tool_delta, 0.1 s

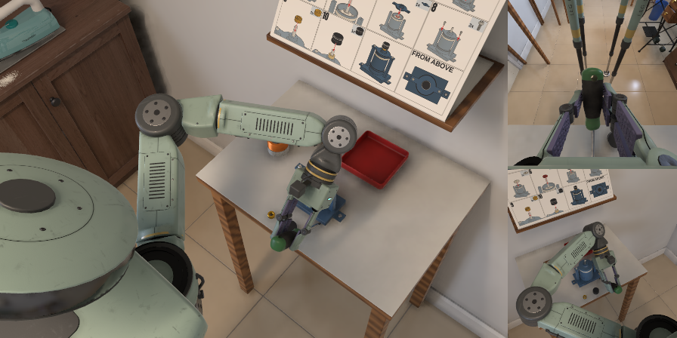R -18 946 498, -46 71 -53, -75 0 66, 32. Base. Camera 1064, -8 81 58, 100 10 0

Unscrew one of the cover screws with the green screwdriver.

R489502498499498499469 B500500500
